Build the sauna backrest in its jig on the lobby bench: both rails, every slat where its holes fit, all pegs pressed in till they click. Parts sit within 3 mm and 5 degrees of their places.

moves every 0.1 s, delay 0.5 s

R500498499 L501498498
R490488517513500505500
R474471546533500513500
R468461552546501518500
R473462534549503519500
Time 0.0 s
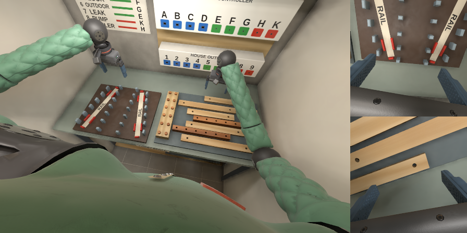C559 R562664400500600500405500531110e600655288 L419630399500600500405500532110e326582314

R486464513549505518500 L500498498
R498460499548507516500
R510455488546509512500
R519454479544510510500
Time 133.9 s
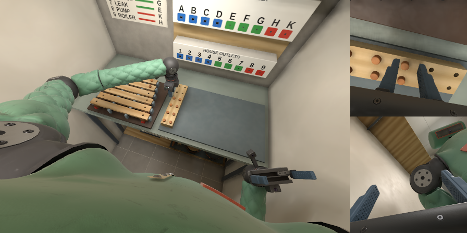C558 R574598266489402483401512492110e545666154 L496676401500600500532500595032e379615356

hold
L501498499500500500468
hold
hold
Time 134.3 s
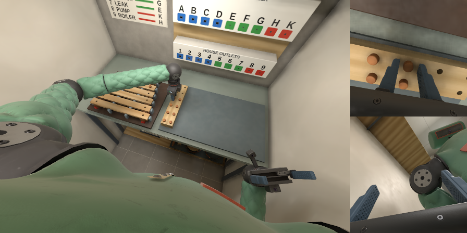C558 R574598266489402483401512492110e545666154 L497681400500600500532500595032e380617355

hold
hold
hold
hold
hold
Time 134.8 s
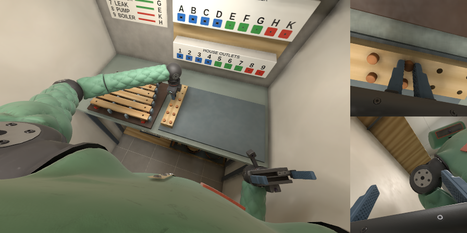C558 R574598266489402483401512492110e545666154 L497681400500600500533500595015e380617356

L500494499
L500487499
L500476499
L501465499
L490461501
L473463506
L454473511
L442486514
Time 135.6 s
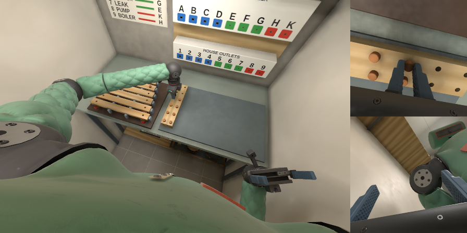C558 R574598266489402483401512492110e545666154 L497676400500600500533500595015e379615356

L438497515
L437500517
L438499517
L437499517e465473479
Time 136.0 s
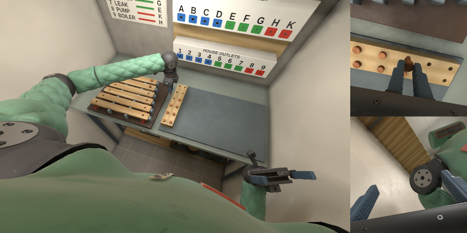C558 R573598266489402483401512492110e545666154 L487662403500600500533500595015e370607355

L436499516
L436499516
L436499516
L435499517
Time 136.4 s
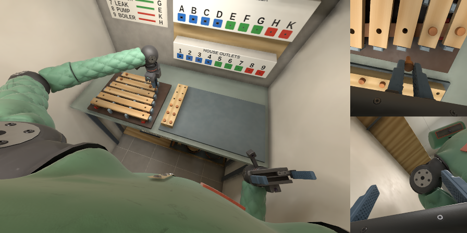C558 R574598266489402483401512492110e546666155 L462662410501600500532500595015e354598346

L436499517
L436499517501500501500
L439500515
L444500514
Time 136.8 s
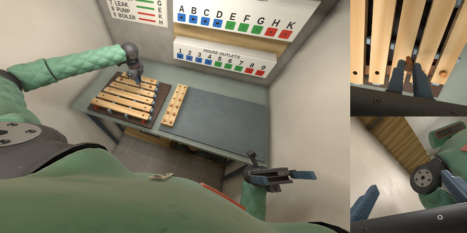C558 R574599266489402483401512492110e546666155 L435662418501600499533500595015e341587337

L458503511
L473508506
L488510502
hold
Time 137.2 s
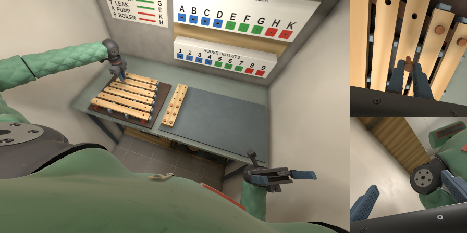C558 R575599266489402483401512492110e546666155 L409663425500600500533500595015e333578329

hold
hold
hold
L500501498
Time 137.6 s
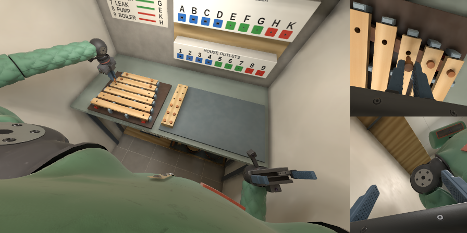C558 R575599266489402483401512492110e547666155 L396666429500600500532500595015e331576327

L501504497
L501509498
L501513498
L500516498e504506504
L500517498
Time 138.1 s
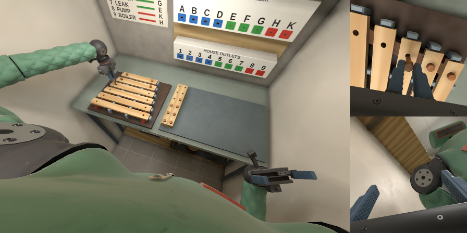C558 R575599266489402483401512492110e546666155 L396667429500600500532500595015e331576327

L500519499
L500520498
L500517498
hold
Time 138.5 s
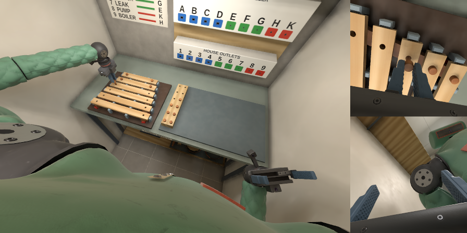C558 R575599266489402483401512492110e546666155 L396672428500600500532500595016e332578327

L500503498
L500499498
L500498498
hold
